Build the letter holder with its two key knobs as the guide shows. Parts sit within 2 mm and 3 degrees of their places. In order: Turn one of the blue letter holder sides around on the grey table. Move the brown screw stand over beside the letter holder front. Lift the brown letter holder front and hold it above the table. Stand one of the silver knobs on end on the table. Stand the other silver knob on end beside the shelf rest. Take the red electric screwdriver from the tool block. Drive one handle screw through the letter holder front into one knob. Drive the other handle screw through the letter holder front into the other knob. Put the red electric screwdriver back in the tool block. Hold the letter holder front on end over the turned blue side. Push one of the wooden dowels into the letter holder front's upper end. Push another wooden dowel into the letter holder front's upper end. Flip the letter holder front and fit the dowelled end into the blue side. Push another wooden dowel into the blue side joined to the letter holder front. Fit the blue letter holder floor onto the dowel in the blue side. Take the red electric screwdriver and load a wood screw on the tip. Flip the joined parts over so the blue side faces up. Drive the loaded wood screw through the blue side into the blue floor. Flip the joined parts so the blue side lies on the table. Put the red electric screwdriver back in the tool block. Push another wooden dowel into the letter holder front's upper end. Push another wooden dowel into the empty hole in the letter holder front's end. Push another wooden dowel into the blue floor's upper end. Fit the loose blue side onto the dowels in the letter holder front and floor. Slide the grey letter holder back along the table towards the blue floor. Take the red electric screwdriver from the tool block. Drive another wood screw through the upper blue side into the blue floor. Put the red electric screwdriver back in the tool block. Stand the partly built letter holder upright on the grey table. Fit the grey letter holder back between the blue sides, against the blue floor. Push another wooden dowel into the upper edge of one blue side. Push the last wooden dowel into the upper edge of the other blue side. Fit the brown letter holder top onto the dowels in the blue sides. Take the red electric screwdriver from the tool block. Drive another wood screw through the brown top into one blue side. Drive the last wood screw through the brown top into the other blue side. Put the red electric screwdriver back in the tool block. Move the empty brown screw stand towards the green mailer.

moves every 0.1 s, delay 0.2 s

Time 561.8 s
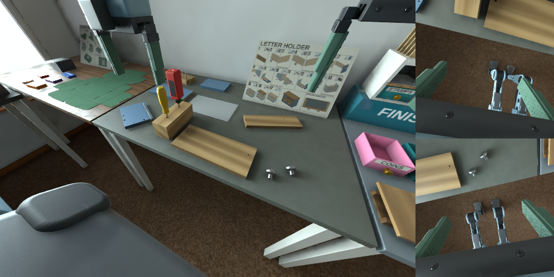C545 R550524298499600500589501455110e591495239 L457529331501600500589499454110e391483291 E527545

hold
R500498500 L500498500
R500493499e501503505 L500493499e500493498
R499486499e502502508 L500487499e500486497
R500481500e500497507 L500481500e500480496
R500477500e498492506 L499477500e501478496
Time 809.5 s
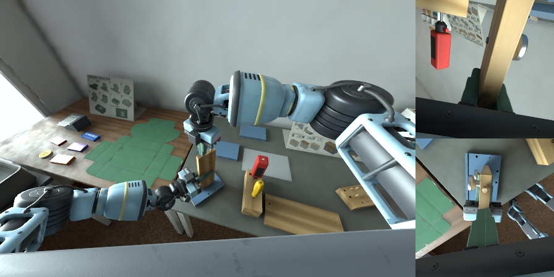C544 R491597333499600500578501437000e565539314 L498631340582497557443499582016e394591283 E497545

R501477502
R500466501 L500498500
R502469500498503501500 L500487500499500499500
R505479502495507501500 L499476500497499495500
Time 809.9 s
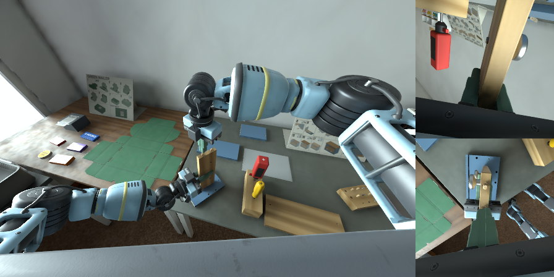C545 R491591332500600500578500437000e565537313 L498631339582498557443499582016e393591282 E497545

R513496507489515502500 L500477499488499490500
R519511509484522502500 L502485498478499485500
R523512511481525502500 L503490497474500482500
R523504511481526502500e514510499 L502491497473500481500e497499499
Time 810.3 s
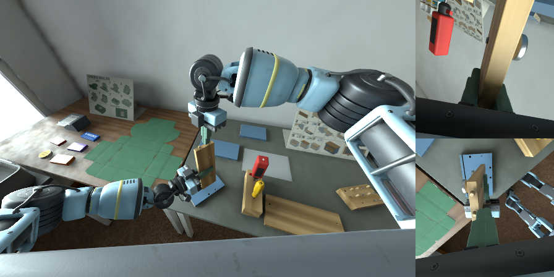C545 R495585334497599489567494426000e568534313 L498623339581497558443516581016e391589282 E497545

R521500511481526502500 L502492497473500482500e497499499
R520501511482525502500 L502493496473500482500e498501498
R520510511482524502500 L502495496473500482500e498503496
R519521511484522502500 L503495497473500482500e498504496
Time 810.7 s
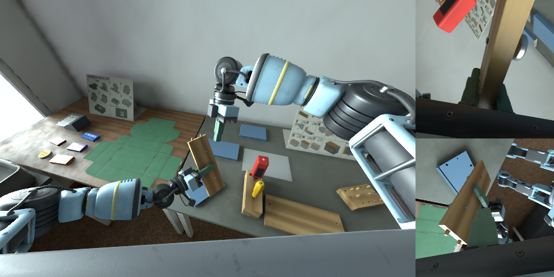C545 R506587340482591462531469410000e575541312 L500619337581499559457566561016e389589281 E497545

R513536508488516501500 L503495496473500482500e499504496
R507547504493509501500 L502495497473499482500e499505495
R503551503496506501500 L502496497473500481500e499505495
R503553503497505500500 L502498496473500481500
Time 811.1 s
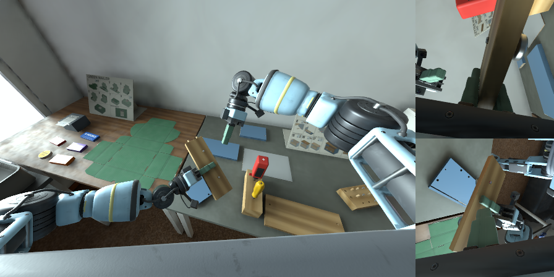C545 R511600343470582452509452413000e578551311 L500617336580501559479594527016e388591279 E497545

R503553502497504500500 L503497496473500482500
R503550502497504500500 L503497496473500482500
R503542502498504500500 L502498497473500481500
R502531501499503500500 L502499497473500481500
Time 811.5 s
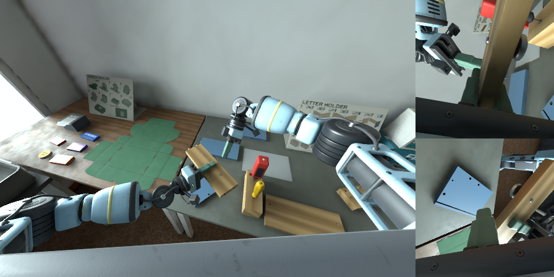C545 R513620344466580450504448415000e576560310 L502616334581503559504599491016e388593277 E497545

R501517500 L502499497473500482500e501509491
L503500496473500482500
L503500496473500481500
R500501500 L503501496473500481500e504514487
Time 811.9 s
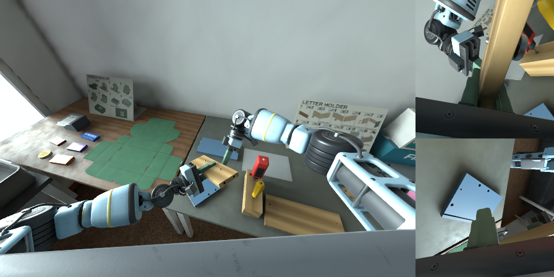C545 R514632344464579450501447415000e573568309 L502615333582504557530582452016e388597272 E497545

L502502497473501481500e505514487
L503504497473501481500
L503509497473500482500
L502511497475500483500
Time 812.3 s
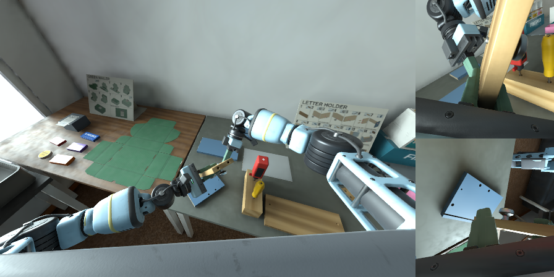C545 R514632344465579450501447415000e573568309 L504617331584503555549539422016e391605265 E497545

L502515498481500486500
L501516499488500491500
L501510499
L500503500498500499500
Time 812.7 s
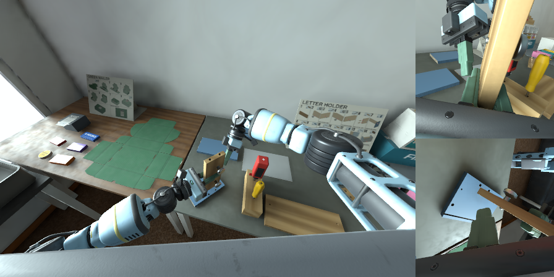C545 R514632344465579450501447415000e573568309 L505622330584502554554506416016e395612258 E497545

hold
hold
L500502497500498500500
L500504494500497501500
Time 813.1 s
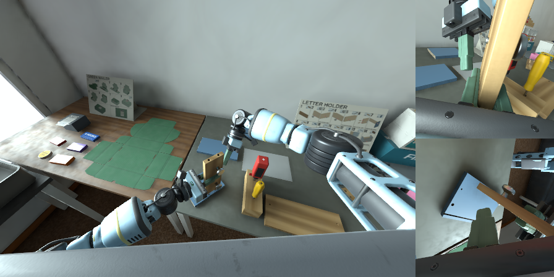C545 R514632344465579450501447415000e573568309 L505624330584502554554502416016e397615255 E497545

hold
L500500499500499500500
hold
hold
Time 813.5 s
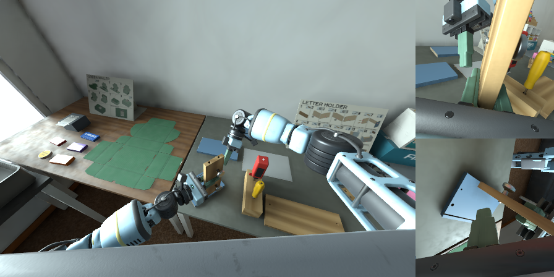C545 R514632344465579450501447415000e573568309 L505625329583503556556502417016e397615254 E497545

L500502500
L501505500
L501506500
L501505501
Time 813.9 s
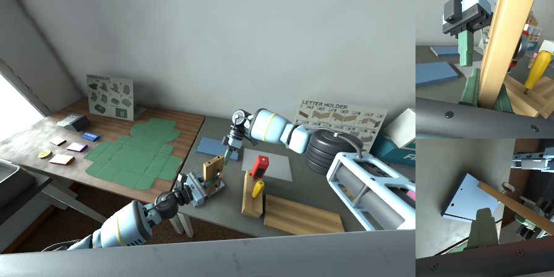C545 R514632344465579450501447415000e573568309 L505626329582503556556502417016e397616253 E497545

hold
hold
hold
hold
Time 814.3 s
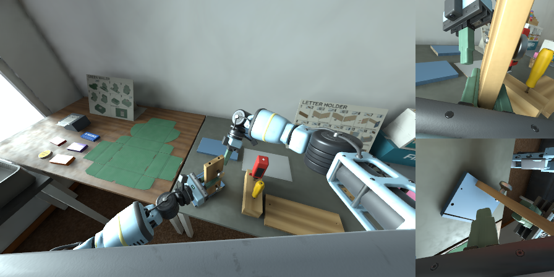C545 R514632344465579450501447415000e573568310 L505627330582503557557502418016e399617252 E497545

L500506499
L500508499
L501508500
hold
hold
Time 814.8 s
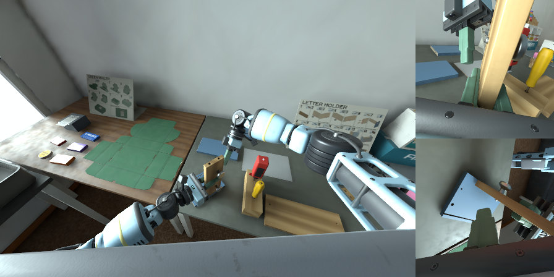C545 R514632345465579450501447415000e573568310 L505628330582503557557502418016e400618251 E497545

R504487507 L500507499
R507473512
R505460509502500499500
R500453502503501498500
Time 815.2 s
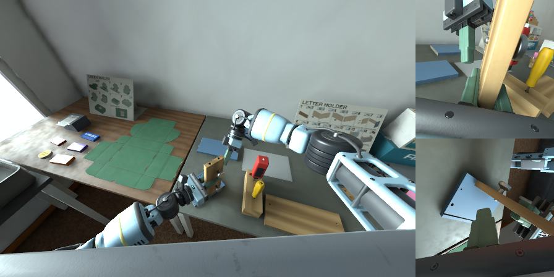C545 R515628346465579450501447415000e573565310 L505628330582503557557502418016e400618251 E497545

R498447498503501497500
R497447495503501496500
R494449491506502495500e514466499
R491456487509503493500e514465498
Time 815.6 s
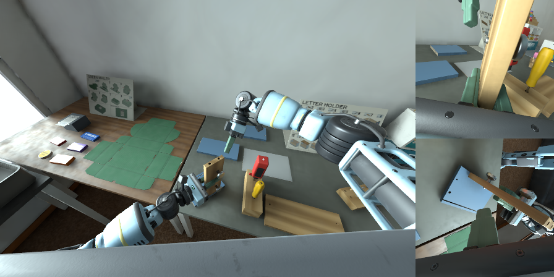C545 R515610347466582453499450413000e578556311 L505628330582503557557502418016e400618251 E497545

R485474479514505488500
R481492472518506484500
R478499468521507483500
R477500466522508482500
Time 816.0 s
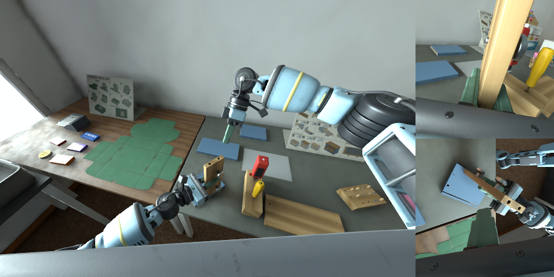C545 R509592339478593471487467406000e583539310 L505628329582503557557502418016e399618251 E497545

R482506474517506486500
R491515487509503493500
R498517496503502497500 L501506500
R500513500
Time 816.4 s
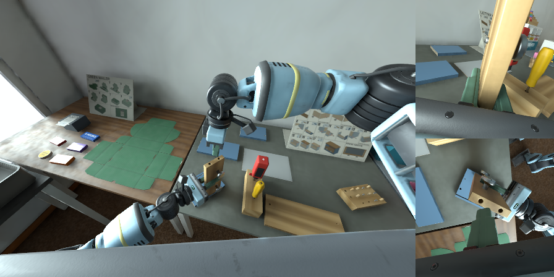C545 R502593327497600497475497403000e577531311 L505628330582502557557502418016e400618251 E497545

R500509501 L500504499
R500508500 L500503499
R501510500 L501502499
R501513500 L501500499
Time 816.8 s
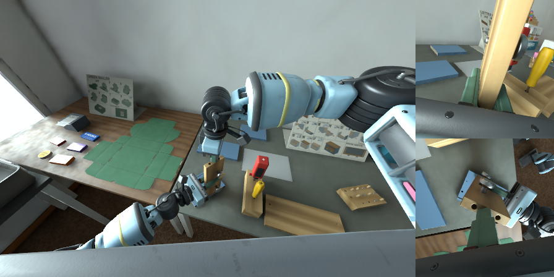C545 R501598326500600500473500404000e575532311 L505628329582503557557502418016e400618251 E497545

R501516500
R501518500
R502519500
hold
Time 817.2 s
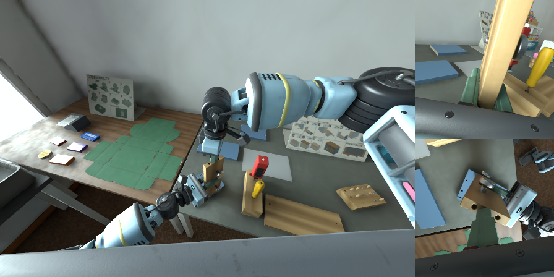C545 R500599326499600501473501404000e575533311 L505628330582502557557501418016e400618250 E497545

hold
L501498500501500500500
L500498501501500499528
hold
R502518499
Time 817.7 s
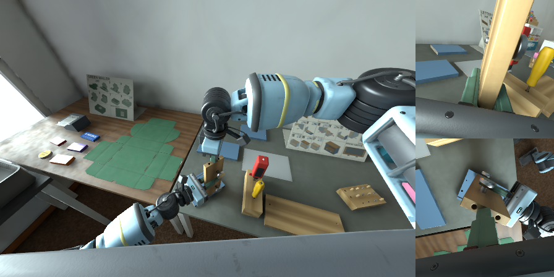C544 R500599327499600501473501404000e575533312 L505628330582502557557501418017e400618250 E497545

hold
hold
L500501502
hold
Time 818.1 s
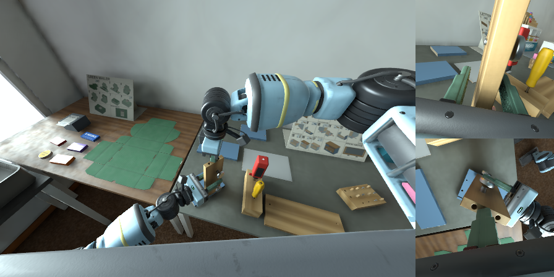C544 R500599327499600501473501404000e575533312 L505628330582501557557501418044e401619249 E497545

L500500502
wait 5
L500500503
hold
hold
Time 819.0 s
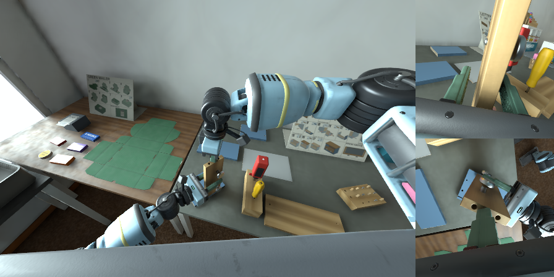C544 R500599327499600501473501404000e575533312 L505628330582501557557501418044e401619249 E497545

L500501501
hold
R502515499 L498501500
R502504500 L490500495
R505490500500499500500 L481499489
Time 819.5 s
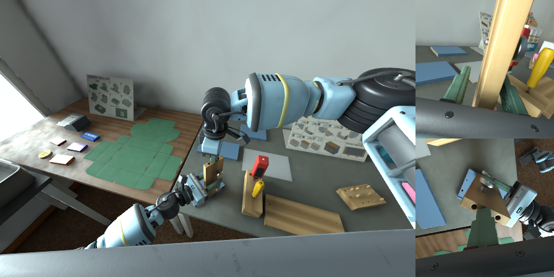C544 R500599327499600501473501404000e575533312 L504628330582501557557501418044e401619249 E497545

R517475501 L475498484501500500500
R529464501 L473497482
R539466500e535481484 L470498482497498501500
R541469500 L469495486494496502500
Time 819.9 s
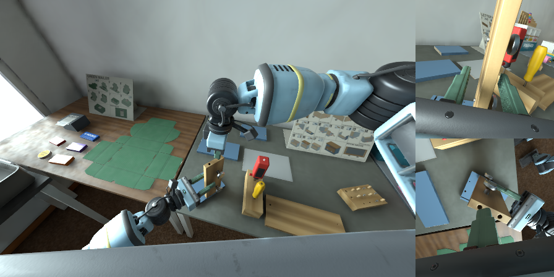C545 R505592326499600501474501403000e579530310 L496627324582501557557502418044e395618243 E497545

R536478501 L473492494491495504500
R531486500 L476492500487493505500
R529489501 L476493503485492506500e466452534
R532491500 L475493503484492508500e473454528
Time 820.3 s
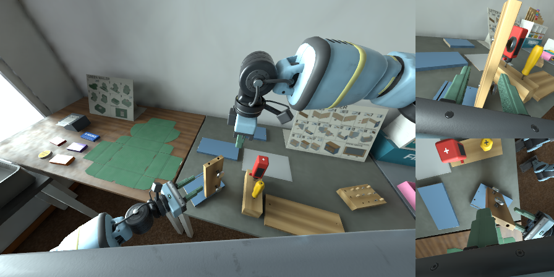C545 R521580326499600502474501403000e594524303 L484624320578511561562497421044e380608242 E497545

R539493500 L472490503482491509500
R545496500499501500512 L467489503479489510500
R548498501 L465486503477488511500
R550500500500500499519e532507472 L464485502476487512500
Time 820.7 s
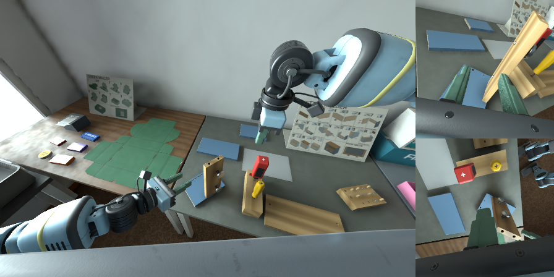C545 R539575326499600501473501404003e609525293 L470619322564539566575485436044e364582257 E497545

R551501500e531507470 L463485501476487512500
R552501500e528509470 L462484501476487511500
R553502500499500500500e526513470 L462484500475487511500
R554500501e523510469 L461481501475487512500
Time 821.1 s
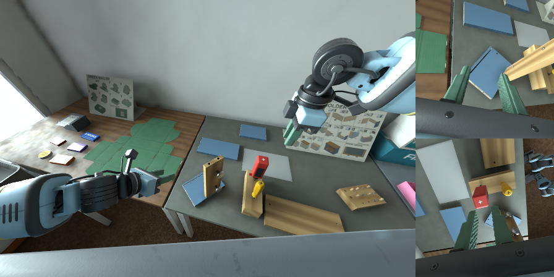C545 R562575326499600501474501404022e623529280 L453612322542571557589480459044e359562262 E497545

R554501501 L461481500475487512500
R554501500 L461479500475486512500
R554500500 L461478500475486512500
R554501501 L463478500475486511500
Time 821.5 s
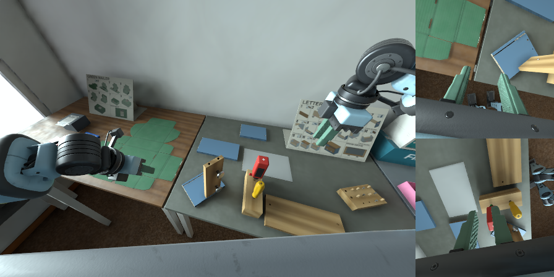C545 R585575326499600501474501404022e632534266 L436603321519593532598486484044e359550265 E497545

R554501501499500499500 L469481500479488509500
R554501500 L477486500484491508500e507488511
R554501500 L487492501491495505500
R554501500 L496497501
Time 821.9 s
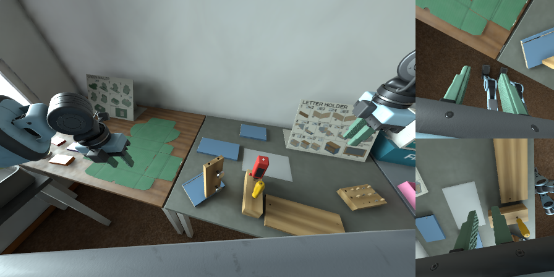C545 R606575326499600500474500404022e636537258 L423595320504600506600496502044e361546268 E497545

R553506500
R551512501
R546523501
R541533501
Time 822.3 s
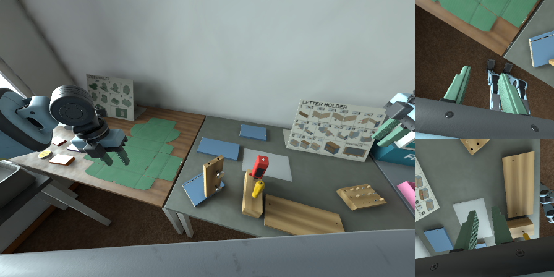C545 R632578326499600500474500404022e638540252 L421594321501600501600499505044e362544270 E497545

R533542500
R526547500
R520550501
R518551501
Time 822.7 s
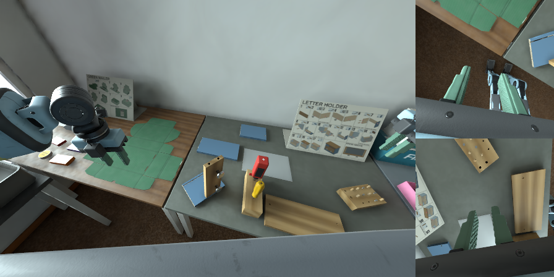C545 R647595326500600500474500404022e639543250 L421594321501600501600499505044e362544270 E497545

R517551501e498504506
R517551500e497503510
R517551501
R517552500500500500500
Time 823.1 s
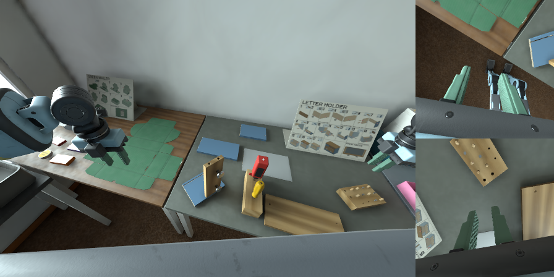C545 R654615327500600500474500404022e638546252 L421594321501600501600499505044e362544271 E497545

R517551501
R517550501
R513543500
R508534500
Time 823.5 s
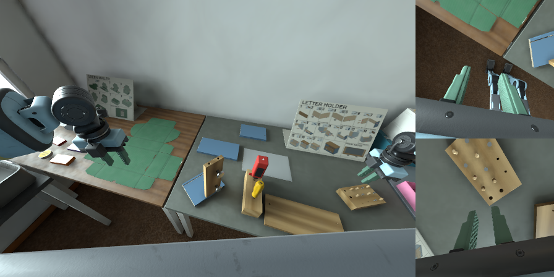C545 R662640327500600500474500404022e634553263 L421595321501600501600499505044e362544271 E497545

R504519500
hold
hold
R500500500
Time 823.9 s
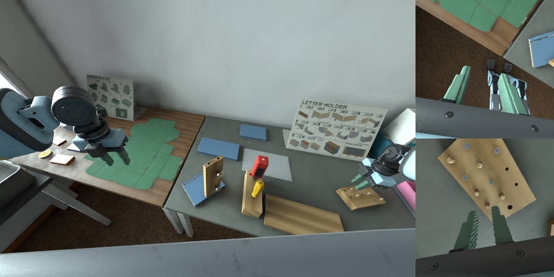C545 R665649327500600500474500404022e632558267 L421595321501600501600499505044e362544271 E497545

hold
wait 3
L500500499
hold
hold
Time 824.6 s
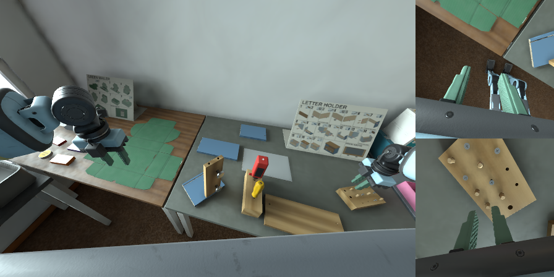C545 R665649327500600500474500404022e632558267 L421595321501600501600499505044e362544271 E497545

hold
R499509498
R499518496
R499520497
R500515499
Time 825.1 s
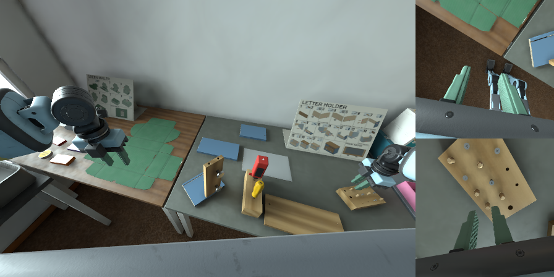C545 R665650326500600500474500404022e631558268 L421595321501600501600499505044e362544271 E497545

R500508500
hold
R500500499
hold
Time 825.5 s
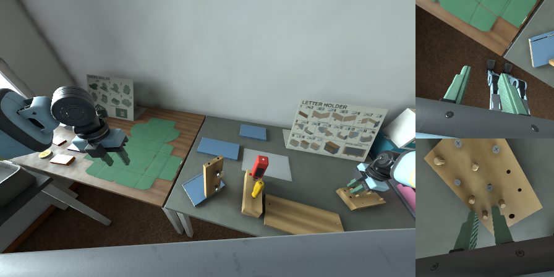C545 R665657326500600500473500404022e630562270 L421595321501600501600499505044e362544270 E497545

R500500500
R500500501500500500478
hold
hold
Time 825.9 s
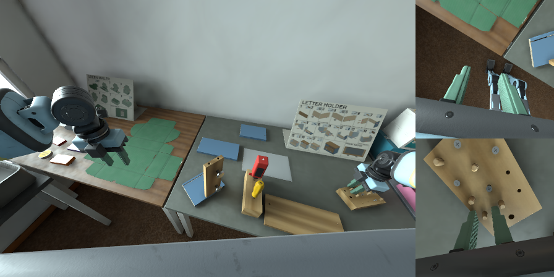C545 R665657325500600500474500404022e630562269 L421595321501600501600499505044e362544271 E497545

hold
hold
hold
R500489500
R500478500
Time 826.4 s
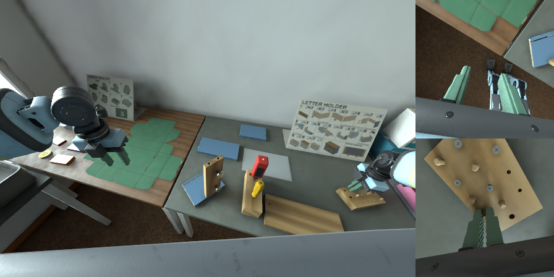C545 R665657326500600500474500404006e630562270 L421595321501600501600499505044e362544271 E497545

R501473500
R500476500e507484493
R500486501
hold
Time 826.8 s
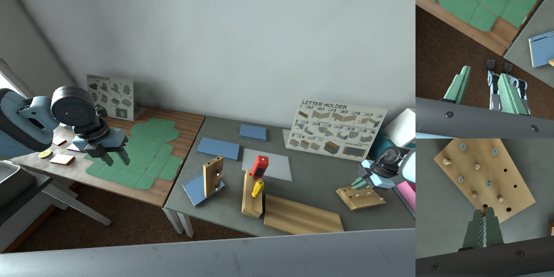C545 R665648326500600500474500404006e633556266 L421595321501600501600499505044e362544271 E497545

R500499500
hold
R500500500
B501500500
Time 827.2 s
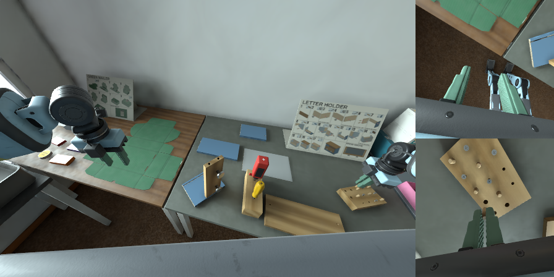C545 R665645325500600500474500404006e633554265 L421594321501600501600499505044e362544270 E497545

B509497502
B523491505
B536487507
B539486508
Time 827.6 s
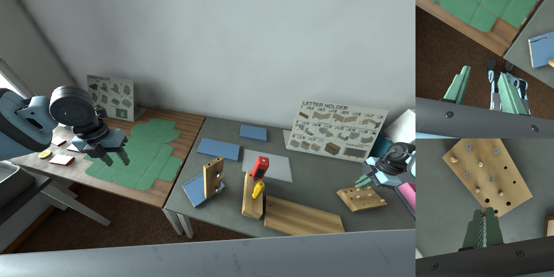C544 R665645326500600501473501404006e634554265 L421594321501600502600499505044e362544271 E497545

B532489507
B516494504
hold
hold
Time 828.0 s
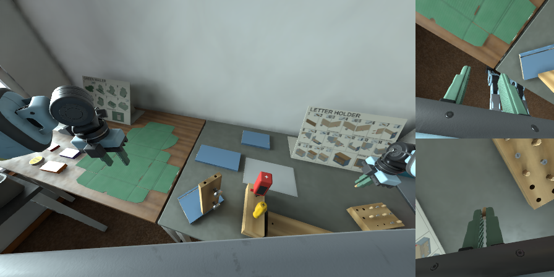C545 R664646325500600499474499404006e633554263 L421594320500600500600500505044e362544268 E497545

hold
hold
hold
R500500500
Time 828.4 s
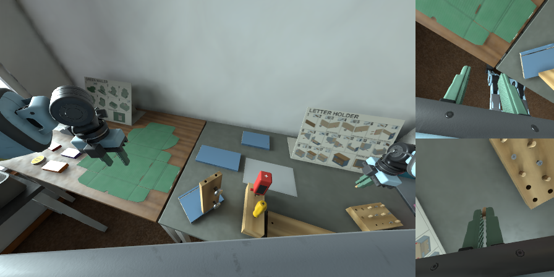C544 R665645325500600500473500404006e633554265 L421594321501600501600499505044e362544271 E497545

hold
hold
hold
R491488501500499500500
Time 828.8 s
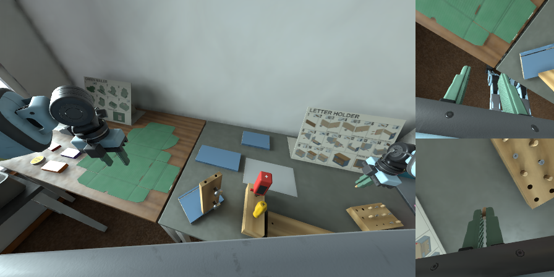C545 R665645325500600500474500404006e633554265 L421594321501600501600499505044e362544270 E497545

R480475501
R472465500500498500500
R468461500500497500500
R464460502500497500500
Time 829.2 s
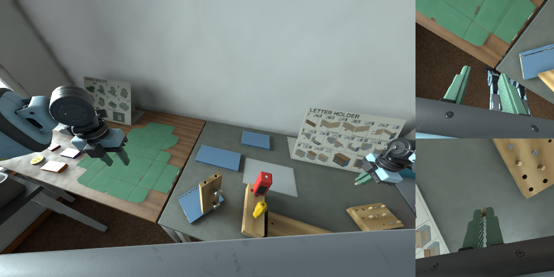C545 R659638326500600500475501403006e635551261 L421594321501600501600499505044e362544270 E497545

R461463502499497500500
R456469502499497500500
R453476502499497501500
R449484502499496501500
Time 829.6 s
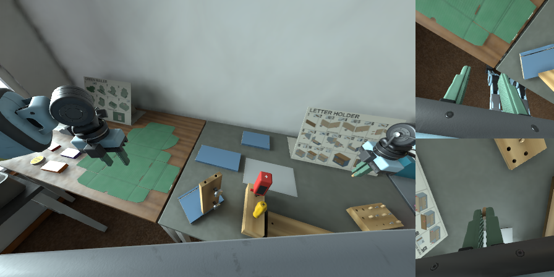C545 R640620327501600501480501402006e638546252 L421594321501600501600499505044e362544270 E497545

R447490502500496500500
R446496503500496500500
R446499503500496501500e494495518
R445500502500495501500e493494520
